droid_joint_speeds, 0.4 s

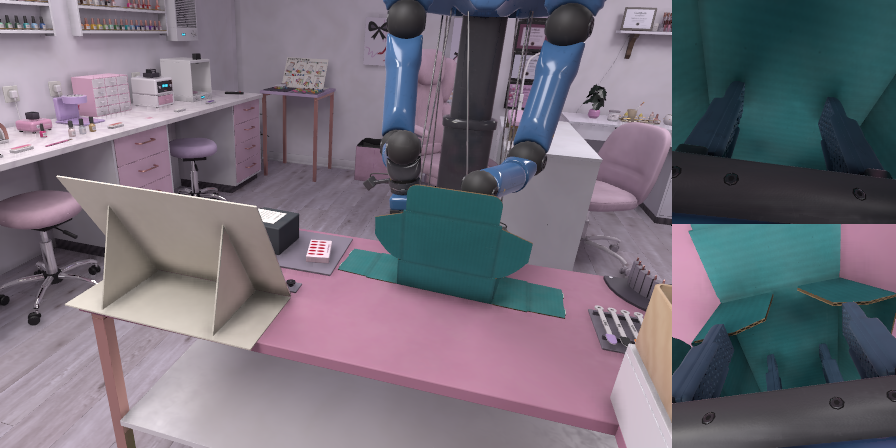R joints -11 18 91 8 -113 -72, 508 -105 90, -8 11 -99, -99 7 9, 94. L joints -22 18 78 10 -93 -72, 507 2 17, -1 -17 -98, 100 -8 0, 65. Torso joints 708. Base. Camera 1532 1 546, -89 -24 -39, -28 96 4

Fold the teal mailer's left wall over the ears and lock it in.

[-0.03, -0.13, 0.11, -0.07, 0.26, 0.02, 0.44, 0.00, 0.00, 0.01, 0.00, 0.00, 0.00, 0.31, 0.000, 0.000, 0.000, 0.000]
